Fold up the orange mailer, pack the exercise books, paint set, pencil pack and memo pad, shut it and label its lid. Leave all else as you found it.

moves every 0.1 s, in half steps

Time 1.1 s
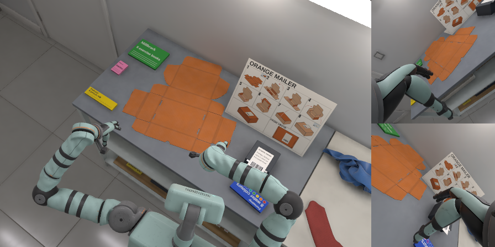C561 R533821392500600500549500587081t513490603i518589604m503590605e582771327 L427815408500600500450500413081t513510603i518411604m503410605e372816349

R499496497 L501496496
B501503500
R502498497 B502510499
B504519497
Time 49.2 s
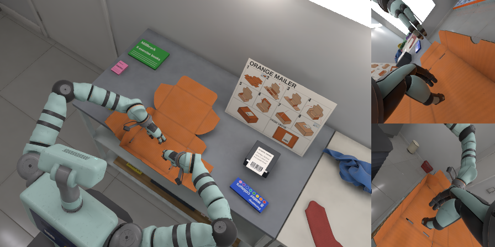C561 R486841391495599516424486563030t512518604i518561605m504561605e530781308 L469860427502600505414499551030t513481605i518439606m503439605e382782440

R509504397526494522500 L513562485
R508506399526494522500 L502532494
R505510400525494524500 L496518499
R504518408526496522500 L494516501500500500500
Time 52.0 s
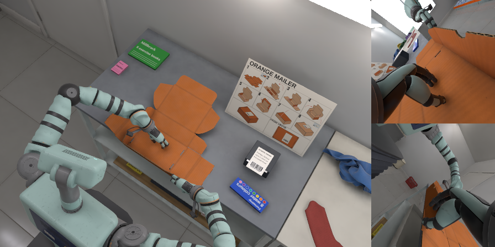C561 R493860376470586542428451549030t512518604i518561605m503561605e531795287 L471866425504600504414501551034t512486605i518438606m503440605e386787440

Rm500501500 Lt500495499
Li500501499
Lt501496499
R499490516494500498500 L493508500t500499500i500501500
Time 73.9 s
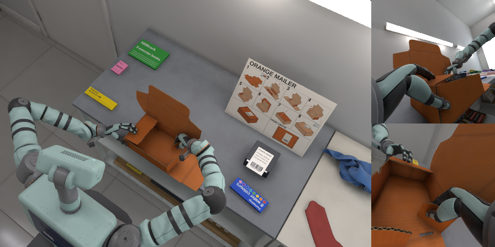C561 R492859420462592501469486594000t513536604i517545606m503544604e524787336 L439854427580548465440566454064t515498606i518425606m504417605e329811439

L509510497512504522500
L507506497507502514500
L503504499t497498500i500501500
Lt498496500
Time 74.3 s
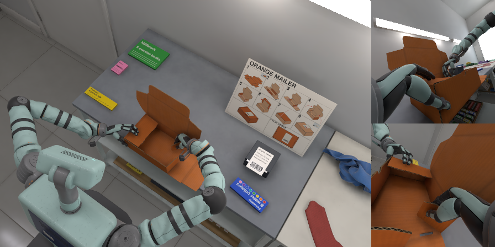C561 R492859420462592501468486594000t513536604i517545606m503544604e524787336 L440855427576556466435563458064t515498606i517425606m504418605e330809439

Lt498495500i500502500m500504501
Lt497494500i500503500m500505501
L502502501499500504500t497496500i500502500
L502502501503498517500t497499500i500499500m499504500
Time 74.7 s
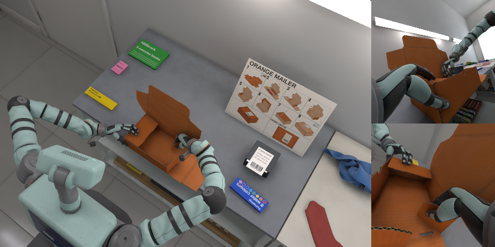C561 R492859420462592501469486594000t513536604i517545606m503544604e524787336 L440855427574558466433561458061t516496606i517428606m504418605e330809439

L501502498509498530500t497501500i500497500
L499502497510498536500t497503499m499502500
L499502497511500534500t498503499i500497499
L499502497511502534500
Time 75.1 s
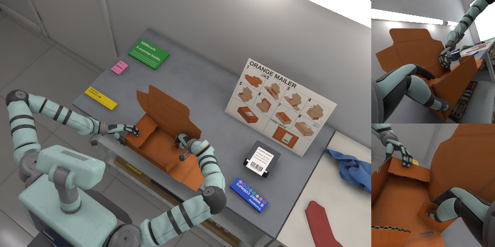C561 R492859420462592501469486594000t513536604i517545606m503544604e524787336 L439856427558577473420546461066t513499605i517424606m504417605e332799440

L498502499514502533500t500504499i500494499m499502500
L498500499516502533500m499503501
L499500502519504532500m499505501
L498500503520508531500t500501500
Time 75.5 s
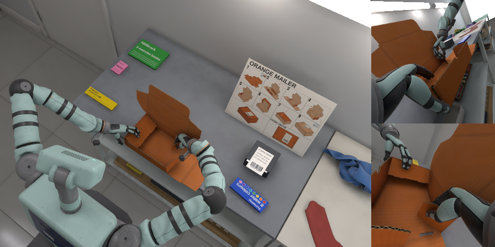C561 R492859420462592501468486594000t513536604i517545606m503544604e524787336 L438856427538591483410531469073t513502604i517419605m504415605e343780440

L499500504523512527500m499507501
L499500504525514524500m499508501
R498516499 L501500506525518520500m499509501
R498514499 L501500506523520516500e552454480
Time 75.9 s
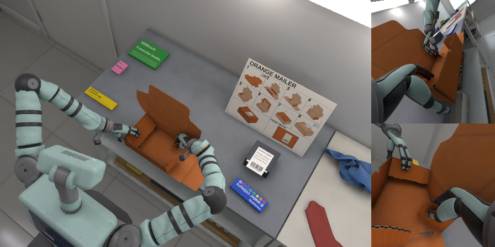C561 R492859420462592501468486594000t513536604i517545606m503544604e524787336 L437856428522598498403521486072t513502605i517419605m504417605e355766436

R497510501 L502500504523524513500m499508500
R499506502 L504500505522526510500m499508500
R499502502 L504502505519528508500m500507500
R499498502 L506502506514530507500
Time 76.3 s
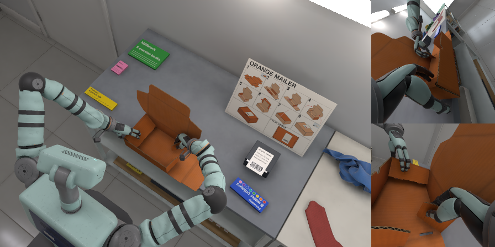C561 R492858420461592500468487594000t513536604i517545606m503545604e524786336 L438857430516598510402515509070t513502605i517419605m503422605e362761433

R501496503 L508502506510532507500
R499496502 L508500506503534507500m500502500
L510500507496534507500
L510500509492532509500m501500500e465580537
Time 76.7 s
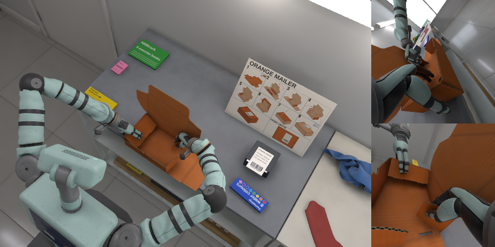C561 R492858420461592500469487594000t513536604i517545606m503545604e524785336 L441857431513599507407510535069t513503605i517419605m503423605e358767437

L510500509489532509500m501499501
L509500511487532508500m501498501
Rt504529484i498479489 L510498509486528507500m500498501e507570522
L507498504491516503500m500498500e510548514
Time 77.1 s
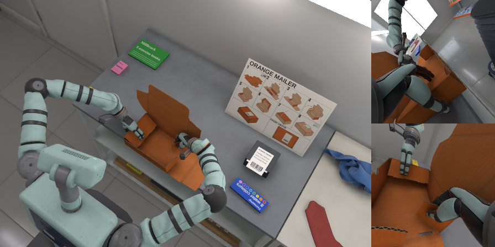C561 R492858421461592500469487594000t513536604i518545606m503545604e524785336 L443857434507600496416508554070t513503605i517419605m504421606e355783443

hold
Lm500498500
L499498497500500500500
Lm499499500
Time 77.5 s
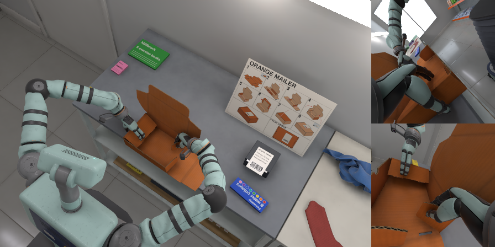C561 R492858420461592500469487594000t513536604i518545606m503545604e524785336 L443857434507600495417509555071t513503605i517419605m504419606e355785443

hold
L498500499t500498500i500504501m500499500
L497502501500502500500t500495500i500506500
L498504503i500501500e502516504
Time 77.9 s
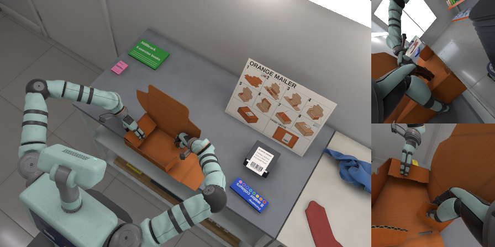C561 R492858420461592499469487594000t513536604i518545606m503545605e524785336 L443857434507600495417509555067t513499605i517421605m504418606e355785443

L496504502502504501500t500496500e499520504
L496502502502504501500t500496500e502518504
L496504502501504503500t500496500e505514503
L496504502t500496500m500499500e505516503
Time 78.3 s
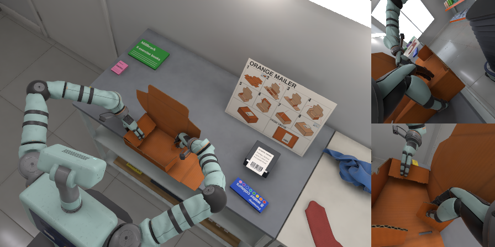C561 R492858420461592499469487594000t513536604i518545606m503545605e524785336 L442858435506600495419508558064t513495605i517419605m504417606e355788444

L496506502502502501500t500496500e505516503
L497506501t499496500e505516503
L497508501502500501500t499496500
L497508501501500503500
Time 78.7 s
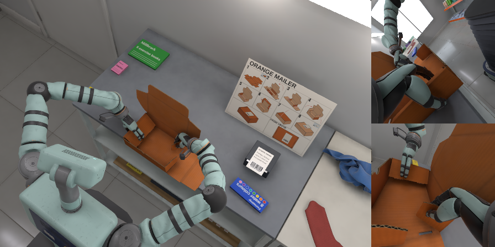C561 R492858420461592499469487594000t513536604i518545606m503545605e524786336 L442860435505600496419507558060t513491605i517419605m504416606e354791444

L496508499502500504500t500497500
L497508501t500497500
L497508501t500497500
Rt505529484i497478488m501489494 L497508501502500501500t500497500
